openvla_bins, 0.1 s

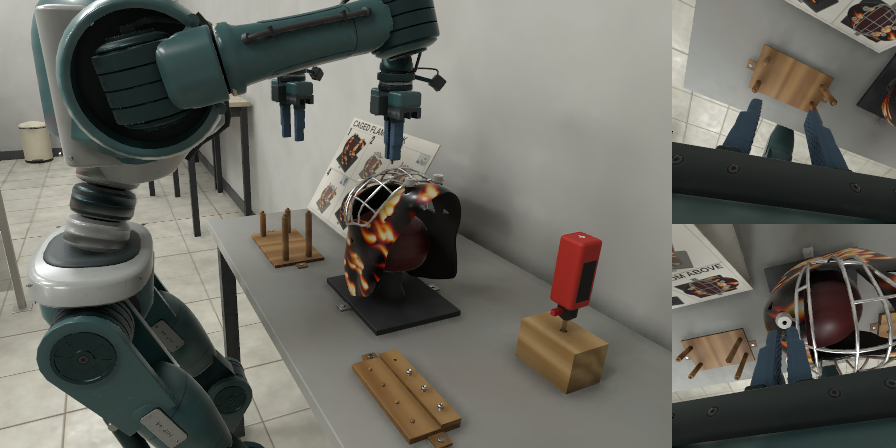R 111 -138 981, 0 94 35, 42 32 -85, 8. L -101 -211 1177, -1 94 35, 59 29 -76, 46. Base. Camera 489, 2 -94 -35

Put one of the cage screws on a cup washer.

128 134 131 128 128 128 0 128 128 128 128 128 128 107 128 128 128
